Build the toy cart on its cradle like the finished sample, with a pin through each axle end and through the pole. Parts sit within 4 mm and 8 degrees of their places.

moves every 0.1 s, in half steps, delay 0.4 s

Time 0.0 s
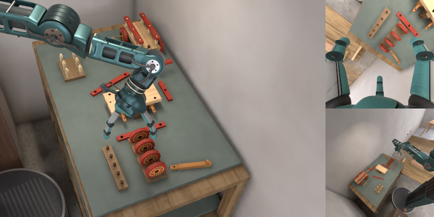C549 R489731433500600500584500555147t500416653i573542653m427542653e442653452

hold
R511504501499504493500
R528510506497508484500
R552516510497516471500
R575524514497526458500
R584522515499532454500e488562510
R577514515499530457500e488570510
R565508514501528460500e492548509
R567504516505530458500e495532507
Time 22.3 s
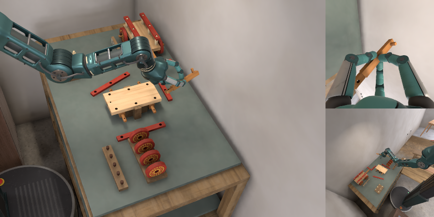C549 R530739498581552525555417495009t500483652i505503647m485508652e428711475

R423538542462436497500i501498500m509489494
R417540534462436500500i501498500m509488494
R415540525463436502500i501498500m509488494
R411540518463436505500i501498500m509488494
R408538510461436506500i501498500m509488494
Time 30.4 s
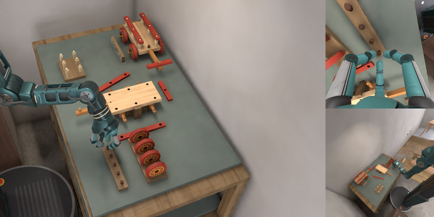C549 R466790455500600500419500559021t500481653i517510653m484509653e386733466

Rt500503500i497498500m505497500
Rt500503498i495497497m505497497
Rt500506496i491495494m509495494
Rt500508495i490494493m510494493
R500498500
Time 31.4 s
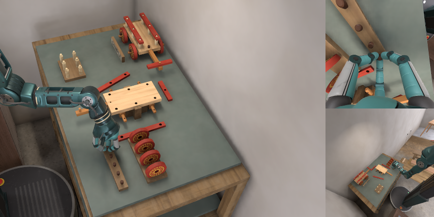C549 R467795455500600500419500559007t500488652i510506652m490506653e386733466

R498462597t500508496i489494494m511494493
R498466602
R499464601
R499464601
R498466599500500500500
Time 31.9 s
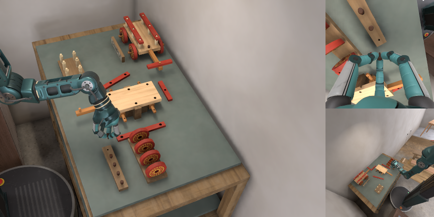C549 R466783468501600499419501559007t500488652i511506652m490506652e387733469

R497474595
R498484587
R498508558
R499526527
R499524506
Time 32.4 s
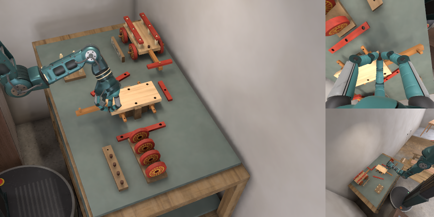C549 R466774494501600499419502559007t500488652i511506652m490506652e393731478

hold
hold
hold
R501500502
R503502500500500503500
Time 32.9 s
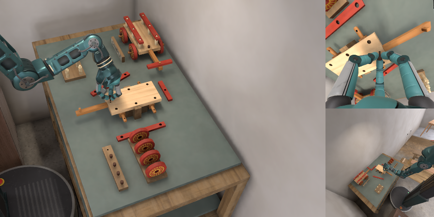C549 R465777504501600499419501559007t500488652i511506652m490506652e395730481

hold
R502504499
R500508500
R498514501
R498516501
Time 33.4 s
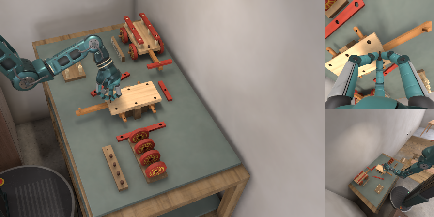C549 R466777504500600499419500559007t500488652i511506652m490506652e395729481

R499518498
R500516500
R500514500
R500508500
hold
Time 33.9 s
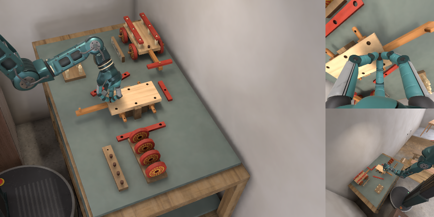C549 R465780504500600499419500559007t500488652i511506652m490506652e395730481

hold
Rt500506498i492495496m508495496
R502500499500498500500t500502499i497498499m503498499
Rt500499500i501500500m499500500
Ri501501500m499501500
Rt500498499i501501499m498501499
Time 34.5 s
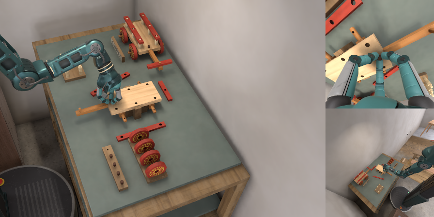C549 R465782504500600499419500559007t500488652i511506652m490506652e395730481

R500498500t500501499i499500499m501500499
R503484497t500498500i502501500m498501500
R511470488500504500500t500492500i507504500m493504500
R532472464503516500500t500489500i509505500m490505500
R552484437504528502500t500492500
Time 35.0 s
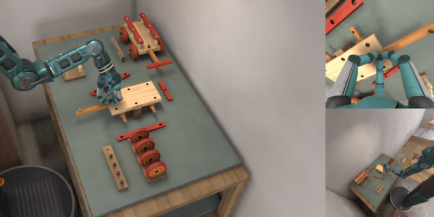C549 R466782504500600499419500558011t500486652i512507652m488507652e395730481

R565492422505534503500
R568494419505534503500t500499501m498501501
R570492418505534503500
R568492419504536505500
R568492422503534503500
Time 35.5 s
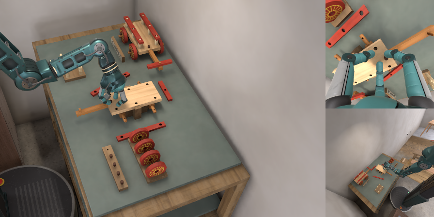C549 R473777495499600501427498568030t500476652i520512652m480512652e403727480

R562494427504532502500
R544506446503524500500
R526516469500514500500
R511516488
hold
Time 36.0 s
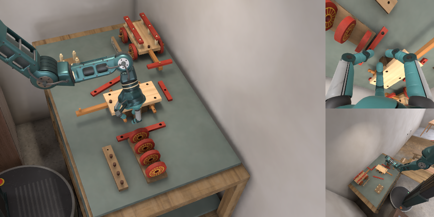C549 R491776475496600506451493587033t500475653i521512652m478513653e421718474

R498500501
hold
hold
R501514502
R500528503t500504500i498499501m503498500
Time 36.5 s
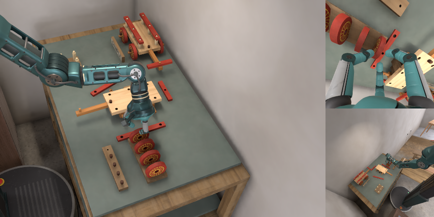C549 R496778469496600507459492591033t500475653i521512652m478513653e425714473

R498534504t500506500i496498501m505497500
R500530503t500506500i496498500m505497500
R500520503t500506500i494497500m505497500
R500508500t500501499i494497499m505497499
Rt500500499m500500499
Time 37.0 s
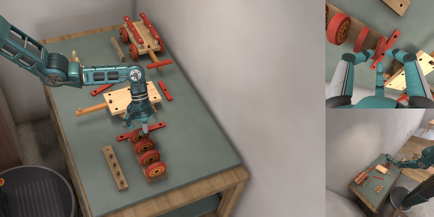C549 R496781469496600507459492591030t500477653i521512653m480512653e425714473

Ri494496499
hold
Ri495497499
Rt500505498i495497497m505497498
Rt500510496i491495494m510494496
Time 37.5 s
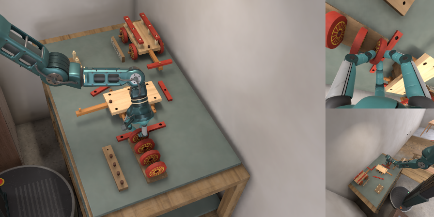C549 R496785470496600507459492591020t500479653i515509653m484509652e426714473

Rt500513494i487492491m514492493
Rt500513494i489493493m509494495
Ri491494495m506496497
Ri493495496m504497498
Ri493494496m504497498
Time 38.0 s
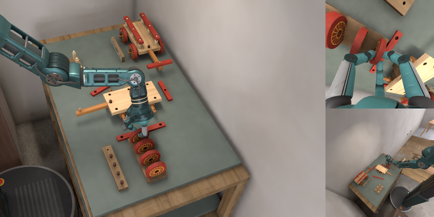C549 R496785470496600507459492591014t500479653i511506652m488507651e426714473

R498496501i493494496m504496498
R500482500i494493495m503496497
R503462503i494493495m503496497
R512440518502502499500i494493496m503495497
R523426538502500496500i495493496m503495498
R534416552502500493500i495492497m502495499
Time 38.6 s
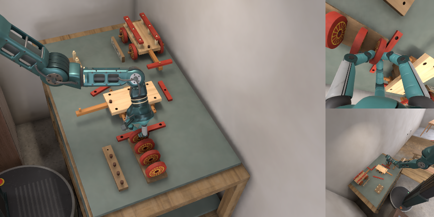C549 R496784470497600507459492591012t500479653i509505651m490506650e425714473

R537414555502500493500t500514494i496492497m502495499
R538414557503500495500i496492496m502494498
R536414558503500495500i496491496m502494498
R536414558503500495500i496491496m501494497
R535416554502500493500i497491497m501494498
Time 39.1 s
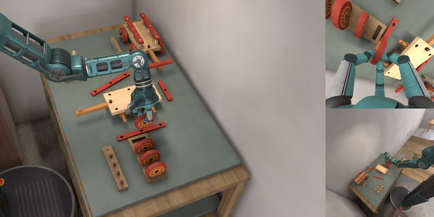C549 R502765479501600509459492591012t500479653i509505651m490506650e429710478

R530432543i497491496m501494498
R521452532500500497500i497491497m500494499
R511474517t500515493i497491497m500494499
Ri498491497m500494499
Ri497491497m500493499
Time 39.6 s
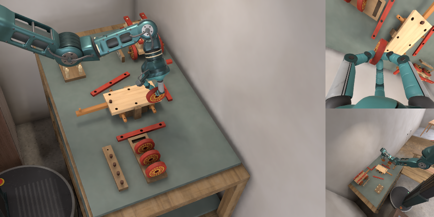C549 R511744493506599511458493591012t500479653i509505651m490506649e438699485

Ri497491497m500493499
Ri497491497m500493498
R500506500i497491497m499493498
R500516500i497491497m499493499e500516500
R500528500i497491497m499493499e500532500
R500540500i497491497m499493499e500546500
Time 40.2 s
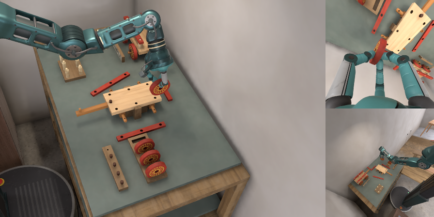C549 R512741495506599511458493591012t500479653i509505651m490506650e439696487

R500548500i497491497m499493499e500548500
R500558500i497491497m499493499e497550500
R500556500i497491497m499493499e497550500
R500552500i497491497m499493499e499550498
R500546500i497491497m499493499e500548500
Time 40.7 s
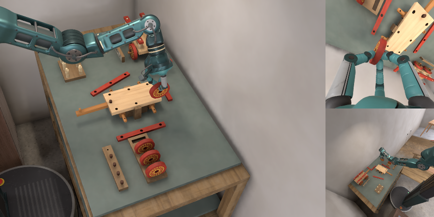C549 R512748495506599511458493591012t500479653i509505651m490506650e439704487

R500546500i497491497m499493499e500548500
R500548500i497491497m499493499e500548500
R500546500i497491497m499493499e500548500
R500548500i497491497m499493499e500548500
R500546500i497491497m499493499e500548500
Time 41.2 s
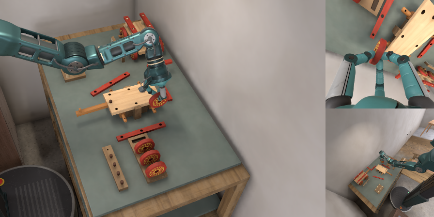C549 R512762495506599511458493591012t500479653i509505651m490506650e439717486

R500548500i497491497m499493499e500548500
R500546500i497491497m499493499e500548500
R500546500i497491497m499493499e500548500
R500540500i497491497m499493499e500546500
R500532500i497491497m499493499e500542500
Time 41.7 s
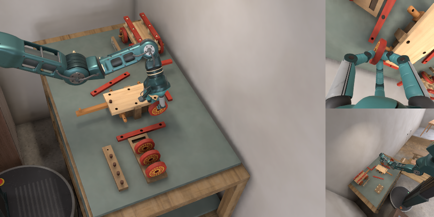C549 R512774495506599511458493591012t500479653i509505651m490506650e439729486

R500520500i497491497m499493499e500528500
Ri497491497m499493499
Ri497491497m499493499
Ri497491497m499493499
Ri497491497m499493499
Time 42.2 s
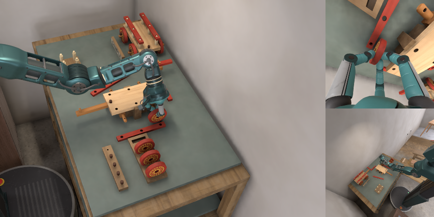C549 R512784495506599511458493591012t500479653i509505651m490506650e439740487

Ri497491497m499493499
R498500501499502498500i497491497m499493499
R498500507495502497500i497491497m499493499
R494500512491504495500i497491497m499493499
R493502513489504496500i497491497m499493499
R494502512491504495500i497491497m499493499
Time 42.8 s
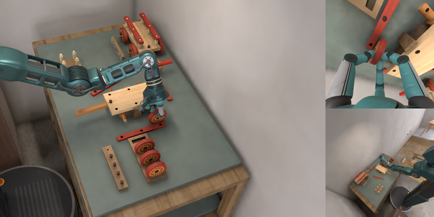C549 R512785495506599511458493591012t500479653i509505651m490506650e439740487

Ri497491497m499493499
Ri497491497m499493499
Ri497491497m499493499
Ri497491497m499493499
R498500501i497491497m499493499
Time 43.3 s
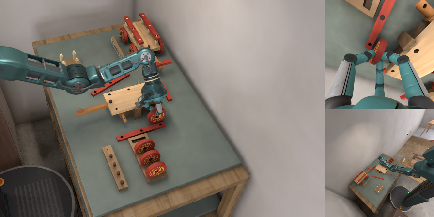C549 R511785497511599503461501592012t500479653i509505651m490506650e437741490

R495500509498498501500i497491497m499493499
R493500516500498503500i497491497m499493499
R492500519i497491497m499493499
R492500519i497491497m499493499
R491500518i497491497m499493499
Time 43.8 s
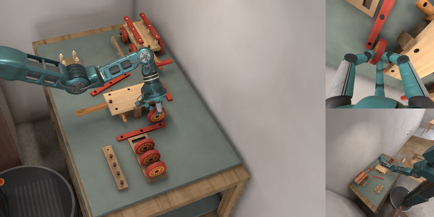C549 R511785497511599503461501592012t500479653i509505651m490506650e437741490

R491500515i497491496m499493499
Ri497491496m499493499
Ri497491497m499493499
Ri497491497m499493499
Ri497491497m499493499
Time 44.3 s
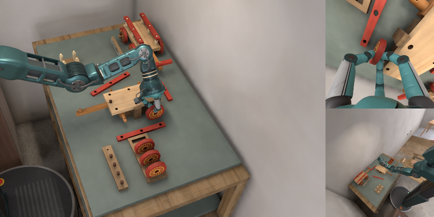C549 R509785502510599503460501592012t500479653i509505651m490506650e436741493

Rt500510496i498495498m500496500
Rt500502499i500499500m500499500
R500500500500500497500t500499500i501500500m499500500
Rt500499500i501501500m498501500
Rt500499500i502501500
Rt500498499i503502500m497502500
R500496500501500502500t500494499i510506500m492505501
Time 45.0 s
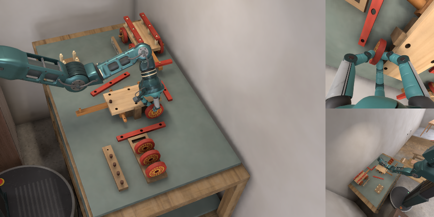C549 R508785503510599503460501592013t500478653i509505651m490506650e436741493

R500486500507500505500t500489499i515509501m487508502
R502478499515500509500t500489500i516509501m485509502
R503482500522498511500t500494500i512507501
R502492499523498512500t500499500m493504501
R502498499524500511500
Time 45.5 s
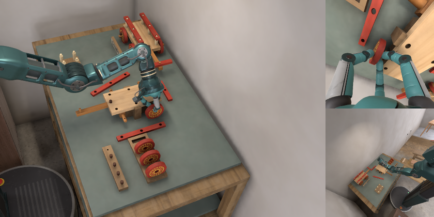C549 R508785503510599504460500592026t500472653i516509651m484509651e436741492

R502500499524500511500
R501502502524500511500
R503504500524500511500
R503504500526500510500
R502506499526500510500
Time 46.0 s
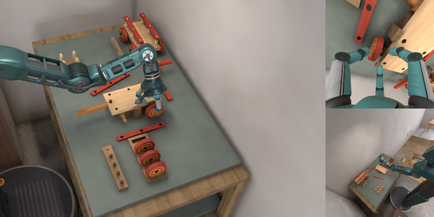C549 R509782503501597523461480590053t500465653i530517652m470517653e440738487

R502508499524500511500
R500508503520500509500
R496504511512500506500
R491502518
R490500523
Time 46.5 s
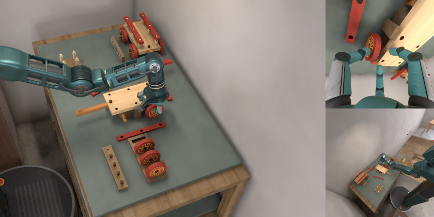C549 R509783504492590543463457583053t500465652i530518652m470517653e444734480

R491502520
hold
hold
hold
hold
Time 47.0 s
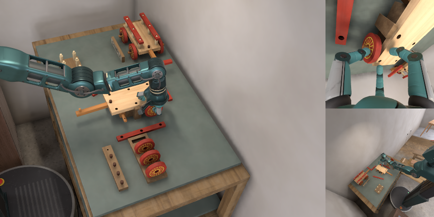C549 R507783508488586550465450579053t500465653i530518652m470517653e444734481

hold
hold
R500500503t500501500
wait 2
R502480496t500502500
R503462482t500501500i498499500m503498500
R498460450490498498500i493496500m505497500
R490474418481498495500i491495500
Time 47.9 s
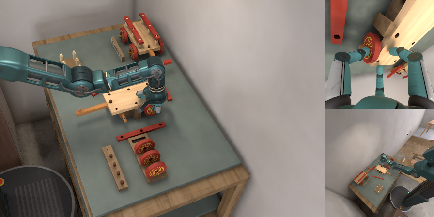C549 R507784508488586550465450579054t500464653i530518652m470517653e443735481

R486486396472498494500i496498500m505497500
R484490387471498495500t500501500m502499500
R482492386471498495500t500505499i497498499m505497498
R481494387469498494500t500503500i498499500m502499500
R482492389469498494500t500505500m502499500
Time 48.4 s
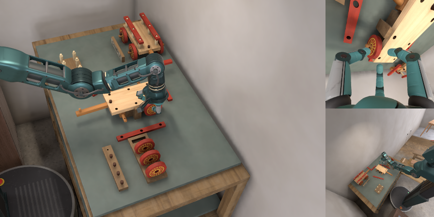C549 R506777497490590542463458583045t500465653i524514652m474515653e443737477

R483494393471498495500t500504500
R489506419479498496500t500505500
R493518449485500497500t500502499i497499499m502499499
R496516480t500505498i492495497m508495497
R499506496497500500500t500501500i499499500m501499500
